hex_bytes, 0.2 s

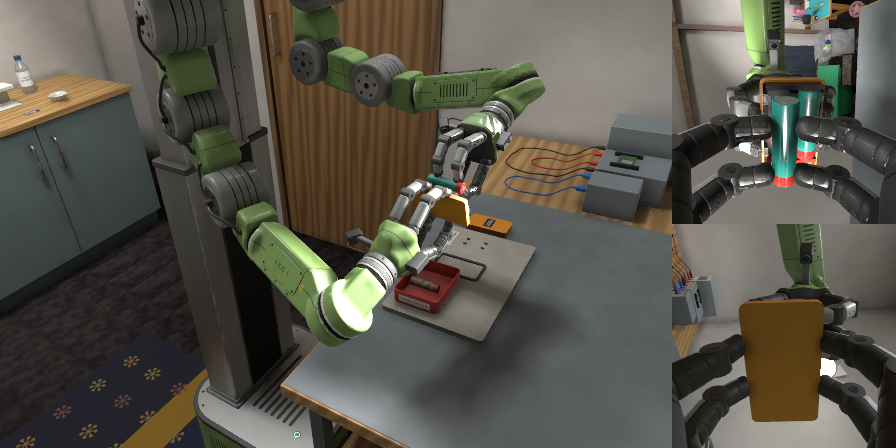R 138 440 750, 66 -24 71, -17 -97 -17, 47, tips 17 -32 145, 18 31 145, -18 31 145, -18 -32 145. L 158 419 782, -61 40 -68, 28 92 29, 12, tips 19 14 130, 18 -14 131, -18 -14 131, -18 15 131. Base. Camera 750, -3 53 85, 100 6 0

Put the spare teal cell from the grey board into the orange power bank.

800800800800800800BF88008008008008008008008008008008008007F67EB899800800800FFF800800800800800800800800800800800800800800800
